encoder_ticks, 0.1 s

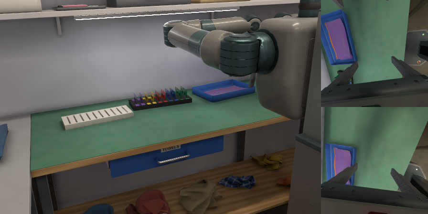R joints 88 59 -78 131 -93 94 -25, 497 -285 157, 17 1 -99, -98 -10 -17, 128. L joints 93 4 -86 112 85 -97 22, 477 -87 157, 17 2 -98, -98 -9 -17, 128. Torso joints 651. Base. Camera -659 789 534, 87 -35 -34, -39 -92 -4
3047,2725,1159,3540,984,3123,1767,128,3107,2097,1075,3319,3018,939,2300,128,651,0,0,2048

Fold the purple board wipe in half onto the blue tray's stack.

done
